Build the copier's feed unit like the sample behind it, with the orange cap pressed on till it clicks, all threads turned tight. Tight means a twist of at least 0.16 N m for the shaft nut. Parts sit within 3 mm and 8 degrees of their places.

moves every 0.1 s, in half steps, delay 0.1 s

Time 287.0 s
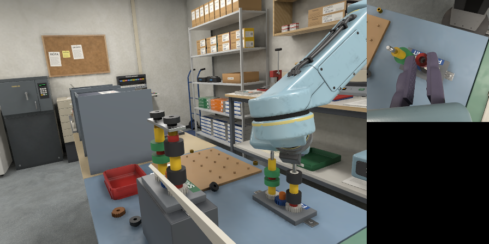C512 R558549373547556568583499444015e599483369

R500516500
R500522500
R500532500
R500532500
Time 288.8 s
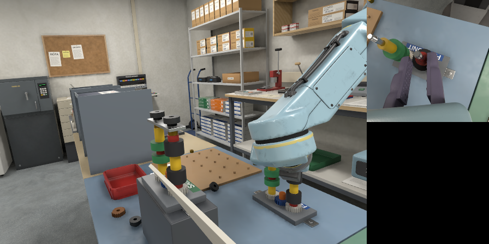C512 R557557372545560566583499444021e597486369

R488468487474500518500
R490468515474502518500
R492474550479504514500
R494482587486506510500
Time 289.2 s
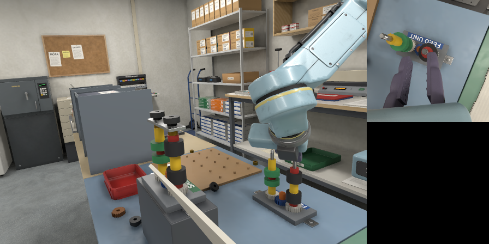C512 R555551373537575554583499444021e601476375

R498492609492508507500
R501502618493508504500
R500512621493508504500
R500526616495506506500
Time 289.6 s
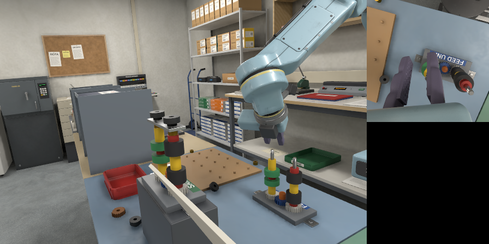C512 R555550396537581546579499439021e602465389

R501540612495506506500
R500554608495508506500
R499562604495508506500
R499568598495506506500
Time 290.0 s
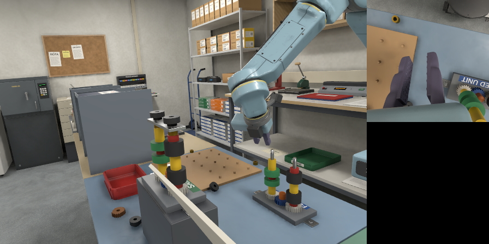C512 R555559420536584541576500435021e599463401

R501564591495506506500
R501552575495506504500
R499538554497504503500
R500520529
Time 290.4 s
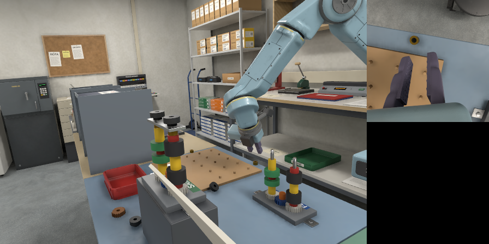C512 R555572438535586536573499431021e592467411

hold
hold
hold
R505516511498500501500
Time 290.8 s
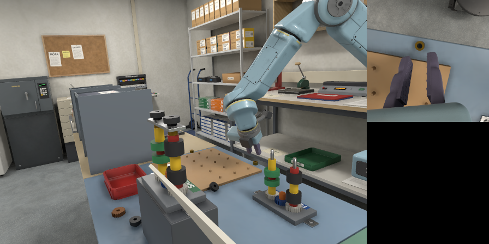C512 R555573441535586536573500431021e591468413

R511532522
R508540521
R506538513
R504532505
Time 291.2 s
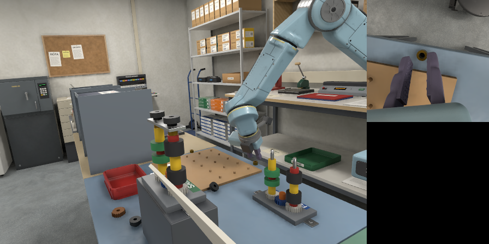C512 R557581445535587536573499431021e588472415

R501522502
R500512500
hold
hold
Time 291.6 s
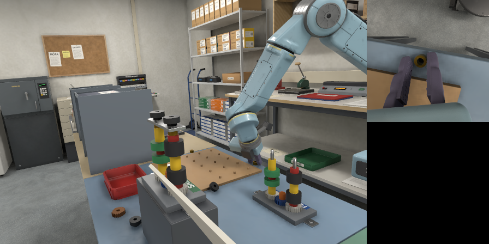C512 R557584445535587536573499431021e586474415

hold
R499500498500500500478
hold
hold
hold
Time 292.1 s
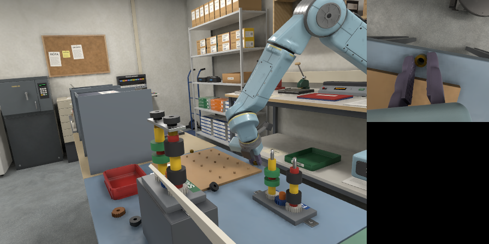C512 R557584445535587536573499431015e586474415

hold
hold
hold
hold
R499476498
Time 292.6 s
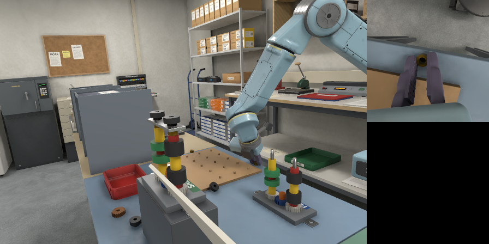C512 R557584445535587536573499431014e586474415

R499452490
R496444464
R490446436500500500500
R486444415
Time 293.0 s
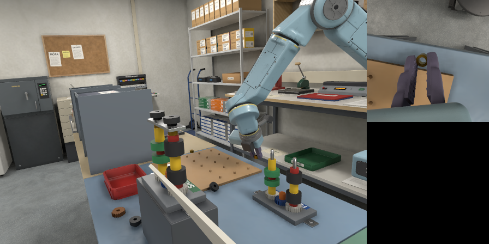C512 R557576441534587536573499431014e590469413

R485440404
R484440401
R485440398
R486442400
